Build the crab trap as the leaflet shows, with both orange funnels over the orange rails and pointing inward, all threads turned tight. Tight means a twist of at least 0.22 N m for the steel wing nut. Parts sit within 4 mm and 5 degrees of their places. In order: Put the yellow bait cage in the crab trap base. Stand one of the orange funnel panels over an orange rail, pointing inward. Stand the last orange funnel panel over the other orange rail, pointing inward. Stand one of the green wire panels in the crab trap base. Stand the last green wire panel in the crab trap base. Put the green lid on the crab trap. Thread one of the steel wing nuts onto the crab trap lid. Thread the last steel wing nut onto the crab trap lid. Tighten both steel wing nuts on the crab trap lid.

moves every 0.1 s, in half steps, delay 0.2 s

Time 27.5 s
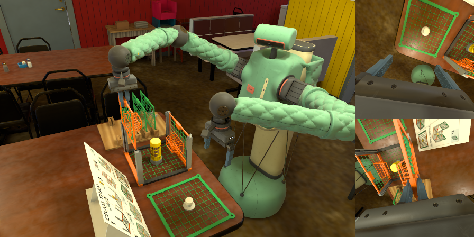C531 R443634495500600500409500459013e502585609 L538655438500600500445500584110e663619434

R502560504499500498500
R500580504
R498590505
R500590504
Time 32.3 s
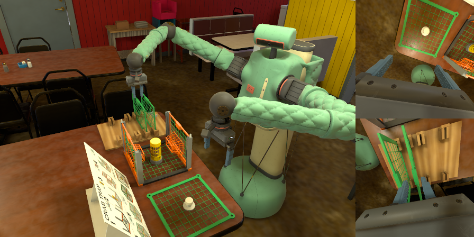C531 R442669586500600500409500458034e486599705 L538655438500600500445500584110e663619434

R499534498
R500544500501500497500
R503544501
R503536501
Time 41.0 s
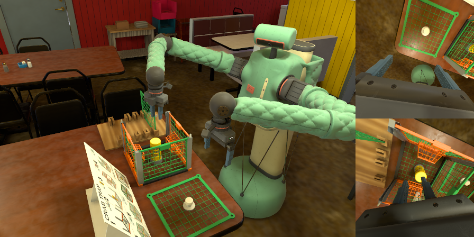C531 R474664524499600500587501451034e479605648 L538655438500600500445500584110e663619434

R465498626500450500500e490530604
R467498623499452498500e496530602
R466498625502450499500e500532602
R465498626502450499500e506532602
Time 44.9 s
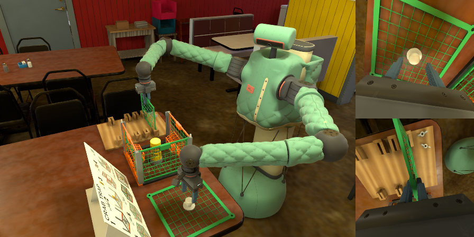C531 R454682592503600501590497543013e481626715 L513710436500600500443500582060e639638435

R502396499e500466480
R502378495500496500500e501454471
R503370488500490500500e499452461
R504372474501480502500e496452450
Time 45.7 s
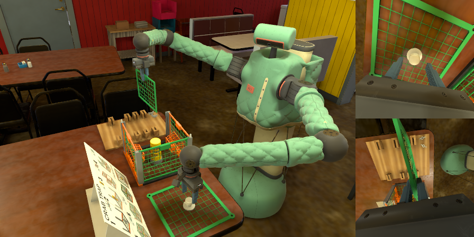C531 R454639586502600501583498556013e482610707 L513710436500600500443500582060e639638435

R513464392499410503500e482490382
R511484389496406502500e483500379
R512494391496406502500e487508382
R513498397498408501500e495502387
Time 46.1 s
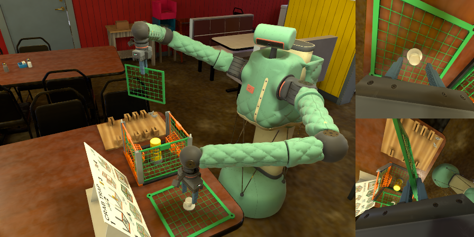C531 R456625566501600501537498593013e480603685 L513710436500600500443500582060e639638435

R511500408498420501500e507482399
R508510438499444503500e504494429
R505518470499470503500e497512458
R501518493498488501500
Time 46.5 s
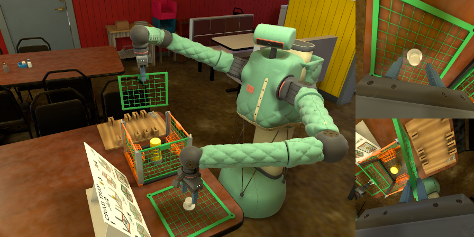C531 R458625543501600500471500596013e480600664 L513710436500600500443500582060e639638435

R499510503
R500502504
hold
hold
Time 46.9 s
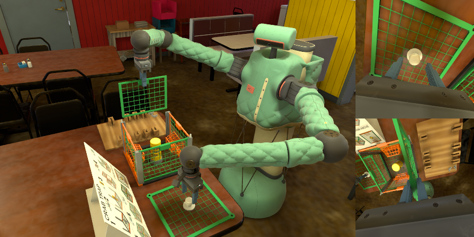C531 R458629538500600500458500591013e479602661 L513710436500600500443500582060e639638435

hold
hold
R499496509 L502492506
hold
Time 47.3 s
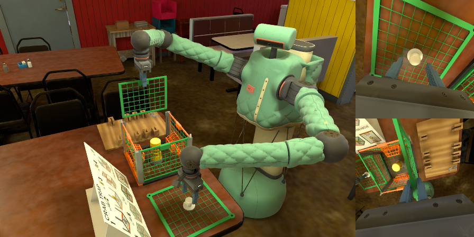C531 R459629538500600500459500591013e479602660 L513710435500600500443500582060e640638435

hold
hold
hold
R503512503500498500500
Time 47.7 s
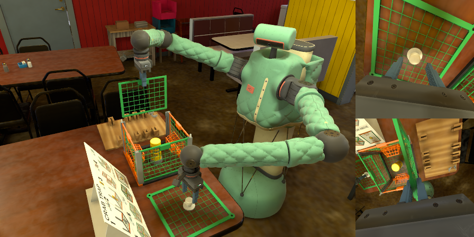C531 R458629539500600500459500591013e479602661 L513710436500600500443500582060e640638434

R505526502
R503530503
R501528502
R501532502
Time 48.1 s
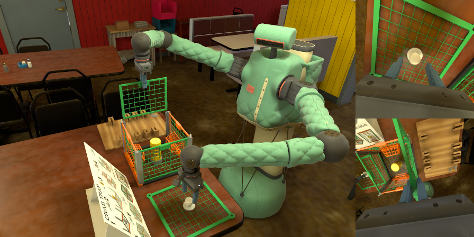C531 R459632538500600500458500591013e479603661 L513710436500600500443500582060e640638434

R502540504499500498500
R502560504e489534494
R499578503e488538492
R499592503e485550491
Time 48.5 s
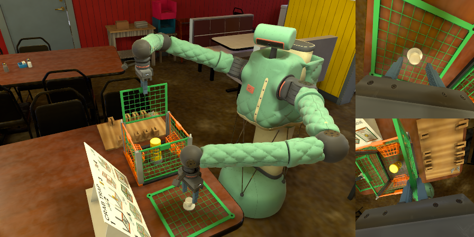C531 R459640538500600500458500591013e477607662 L513710436500600500443500582060e640638434

R499594503e485554489 L501498502
R502596504e485554491 L499512503
R502594504e487550490 L498530501
R502578504e490544487 L500538500
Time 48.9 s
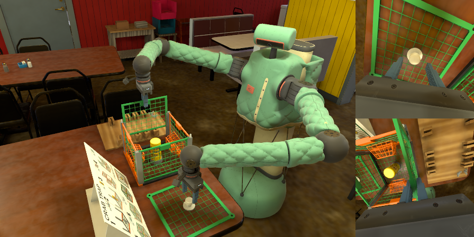C531 R459660538500600500458500591013e475616664 L513710436500600500443500582060e640638434

R502562504e492538486 L501538502
R502544504e495528487 L503532503
R502526504 L501522502
R502510504 L501510502
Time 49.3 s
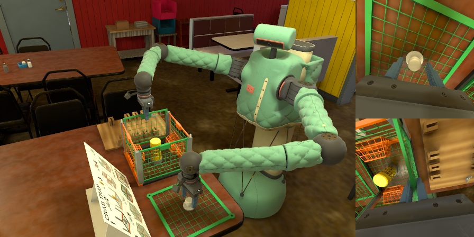C531 R459678538500600500458500591013e473624665 L513718436500600500443500582060e639642434

R501500502
hold
R501498502500500500521 L501498502500500500460
L501498502500500500460
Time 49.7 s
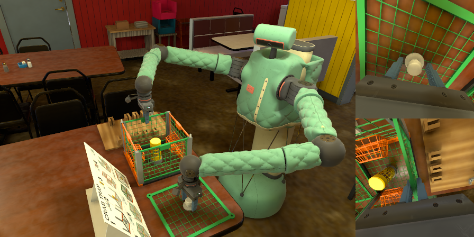C531 R459682538500600500458500591013e472625665 L513722436500600500443500582060e639643434

L501496502500500500460
R501498502 L501496502500500500460
L501496502500500500490
L501496502500500500490
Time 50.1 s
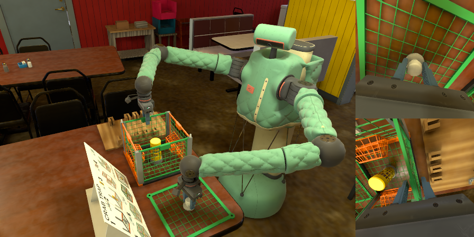C531 R459682538500600500458500591034e472625665 L513722436500600500443500582033e638643434

L501496502500500500490
hold
hold
hold
hold
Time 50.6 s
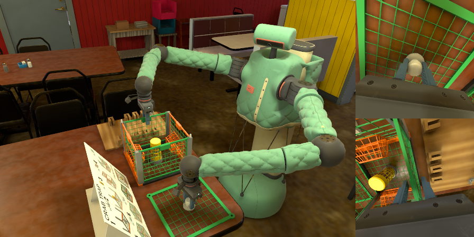C531 R459682538500600500458500591034e472625665 L513722436500600500443500582033e638643434

hold
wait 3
R501474502 L502478504
R501450502 L502456504
R501440508 L501424502e487472505
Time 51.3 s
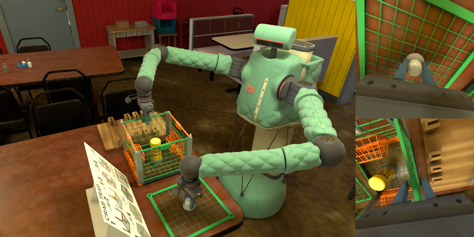C531 R459682538500600500458500591034e472625665 L513722436500600500443500582033e638643434

R500446522 L501398502
R500462550500498500500 L500380504
R497484580500496500500 L500376504
R495496605499494498500 L498374505e483456512
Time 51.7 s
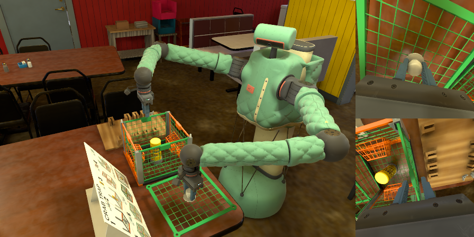C531 R459670541500600500458500591034e473621666 L513705435500600500443499582033e640637435

R496498617499494498500e506514595 L495376509e476454515
R497498621500494500500e511512597 L489380524e470458517
R497496621500494500500e516518598 L480388541500502500500e457460521
R496498623500494500500e520524598 L467408564e441464525
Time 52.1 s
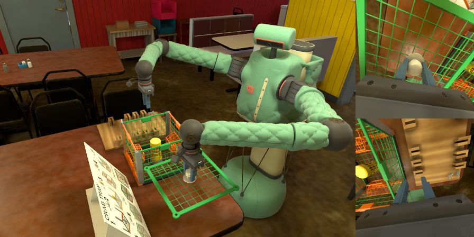C531 R458670564500600500454501589034e474622687 L512678437500600500443500582033e640626436

R496502623502494499500e524524598 L454430585497502499500e427472529
R496510619502494499500e527526593 L448458596497502499500e422480531
R497520614500494500500e530532591 L444478602500502500500e421486534
R498536607500496500500e532536586 L444490602501504502500e419494534
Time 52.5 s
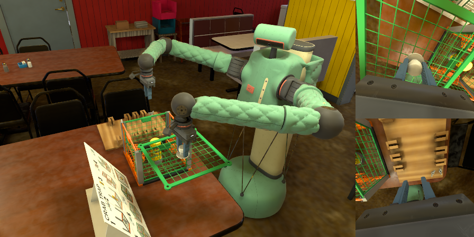C531 R457670590500600500450500586034e480626712 L504661452500600499444501583033e632617441

R497550601502496499500 L446496603e420496536
R500570591502496499500 L445498606e413498541
R501586574501496502500 L446496603500502500500e413498546
R501598554 L444496604502504499500e413500550
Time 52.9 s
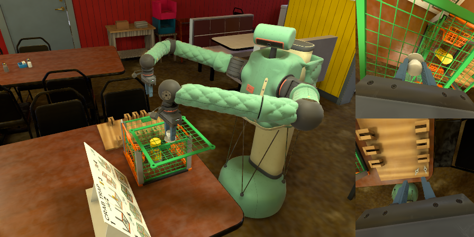C531 R456680614501600500446501584034e489633734 L491659475500600499446500584033e617613448

R500604537 L444496604e412498555
R502586519 L449498595501504502500
R503566507500498500500 L456500586
R503540501 L472510557
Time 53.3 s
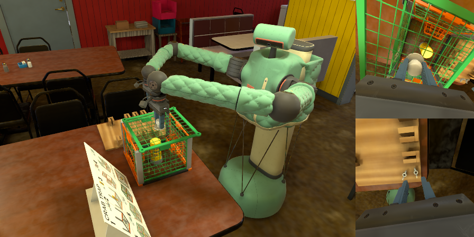C531 R455703625500600500445500584034e495642745 L478659498501600500447500585033e601611457

R504518500 L488518527500500500500
R504504498 L499516507
L503508501
hold
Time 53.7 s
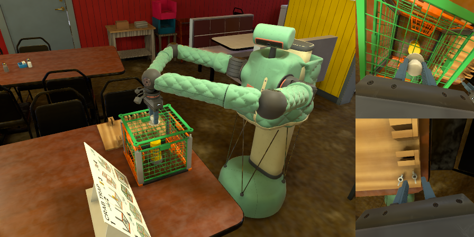C531 R456711626500600500445500583034e495645746 L472663509500600500448500586033e591612464

hold
hold
hold
hold
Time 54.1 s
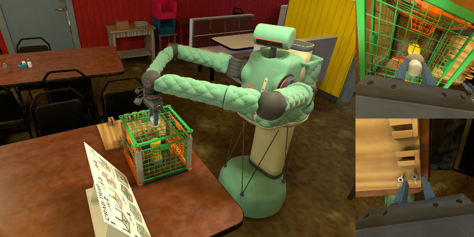C531 R455711626500600500445500583034e495645746 L472664509500600500449500586033e591613464

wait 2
R503496497 L506496498
L507496495
R504496498
R504496498
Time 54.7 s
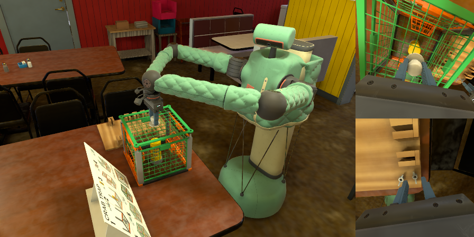C531 R455711625500600500445500583034e495645745 L472664509500600500448500586033e591613464

hold
hold
R503510501 L503506501
R503524501 L502514499
R503532501 L502518499
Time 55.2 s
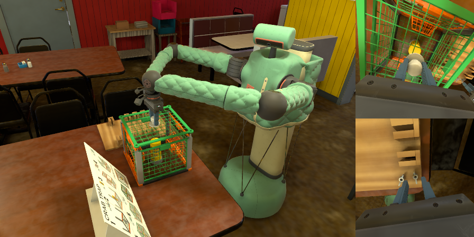C531 R456711625500600500445500583034e495645745 L472664509500600500448500586033e591613463

R503532501 L502516499
R502524499 L503518501
R502514499 L503516501
R504506500 L504508498
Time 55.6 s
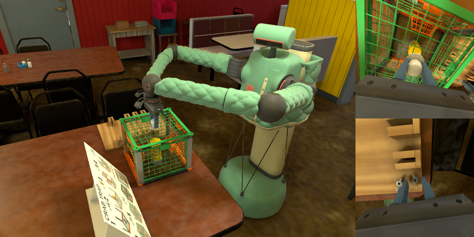C531 R456718625500600500445500583034e495647745 L472668509500600500448500586033e591615463

L504500498
R502496499
R502496499500500500466
hold
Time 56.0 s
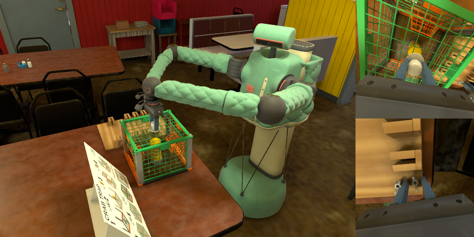C531 R456720625500600500445500583034e494648745 L472671509500600500448500586033e591617462

hold
hold
hold
hold
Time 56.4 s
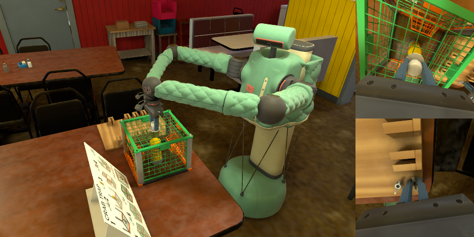C531 R456720625500600500445500583015e494648745 L472671509500600500448500586033e591617462

L502498499500500500527
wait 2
L504498500
hold
R502496499
R502486499 L502484499
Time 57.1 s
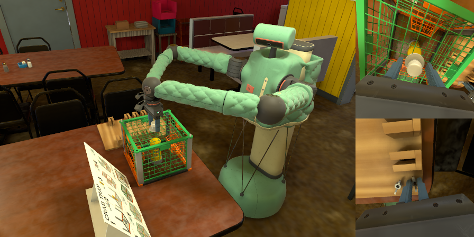C531 R456721625500600500445500583015e494648745 L472671509500600500448500586060e591617462

R502468499e494488492 L502462499e488488514
R504440498 L504444498e489480515
R506410498 L506436498e492476517
R509390490 L517444484e502484506
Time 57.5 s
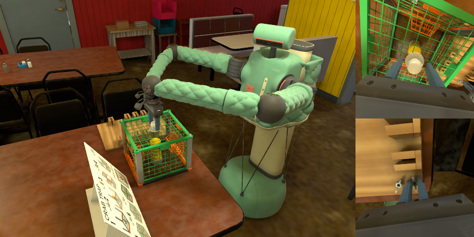C531 R456718625500600500445500583015e495646745 L472668509500600500448500586060e591615463

R511380480 L537466458
R516380465 L553484430
R523382451e473460451 L566492411
R530392437e469454442 L575496405
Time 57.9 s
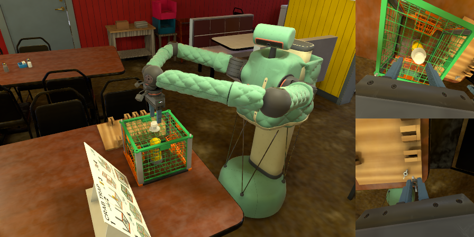C531 R457696623500600499444501583015e494641744 L476657505500600500448500586060e596610462

R536404426e464454426 L577498406
R542420415e461456414 L576498407
R546434404e460456402 L576498407
R550448394e460462395 L577496404
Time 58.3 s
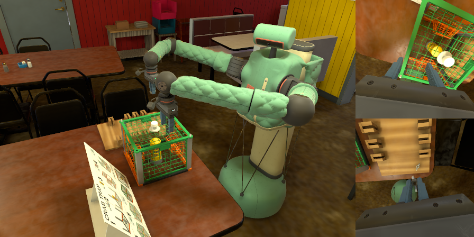C531 R462672610500600500445500583015e489631733 L491657484500600500449500586060e613611450

R551462391e464466389 L575496405
R551474391e468470390 L574496408
R554480388e471472382 L575496405
R555488385e476474378 L575496405
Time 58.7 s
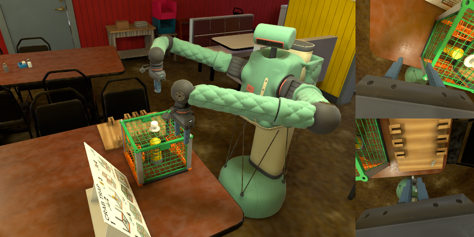C531 R473661587500600500445500583015e481621713 L507657464500600500449500586060e631614442

R555494385e480482376 L577498404
R552498388e486486375 L572498413
R551498389e492488373 L563496423
R552496388e497490371 L550496439
